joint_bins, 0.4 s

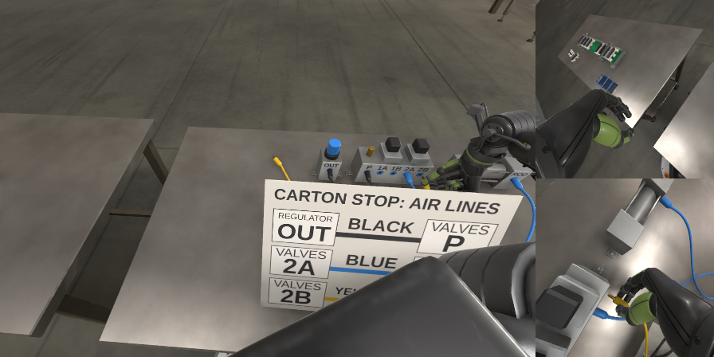R joints 106 109 -118 95 -99 76 -71, 268 -593 61, 33 48 -82, -40 -71 -58, 9, tips 15 34 124, 24 58 125, 5 58 125, -10 43 56, -22 41 51. L joints 132 71 -99 124 -84 105 -88, 360 300 343, -14 -23 -96, -74 -62 26, 20, tips 15 -30 125, 24 -64 125, 6 -64 125, -10 -40 66, -21 -39 60. Torso joints 471. Base. Head -23 52. Camera 90 -31 582, 57 -24 -79, -39 -92 0

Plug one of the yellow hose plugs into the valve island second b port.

127 126 124 126 129 123 128 0 128 128 128 128 128 128 128 128 128 128 128 128 128 128 128 128 128 128 128 128 128 128 52 128 128 128 128 128 128 128 128 128 128 128 128 128 128 128 128 128 128 128 128 128
